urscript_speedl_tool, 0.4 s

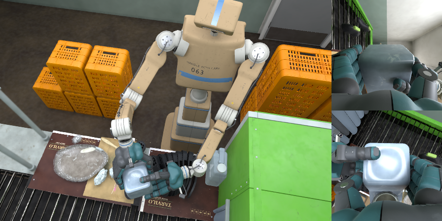R -122 1099 297, 16 86 -49, -96 1 -28, 113, tips 0 -71 180, 43 67 184, 14 67 184, -14 67 184, -43 67 184. L -70 1137 262, -96 0 -29, 0 -100 1, 136, tips 0 82 182, 43 -81 184, 14 -81 184, -14 -81 184, -43 -80 184. Camera 1480, 2 86 50, 100 -2 0

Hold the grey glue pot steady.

speedl(in_tool([0.000, 0.000, 0.000, 0.00, 0.00, 0.00]), a=5) # right
rq_move(62) # right
set_thumb([0.000, -0.042, -0.003]) # right
set_index([0.000, 0.021, 0.000]) # right
set_middle([0.000, 0.021, 0.000]) # right
set_ring([0.000, 0.021, 0.000]) # right
set_little([0.000, 0.021, 0.000]) # right
speedl(in_tool([0.000, 0.000, 0.000, 0.00, 0.00, 0.00]), a=5) # left
rq_move(57) # left
set_thumb([0.000, 0.000, 0.000]) # left
set_index([0.000, 0.000, 0.000]) # left
set_middle([0.000, 0.000, 0.000]) # left
set_ring([0.000, 0.000, 0.000]) # left
set_little([0.000, 0.000, 0.000]) # left
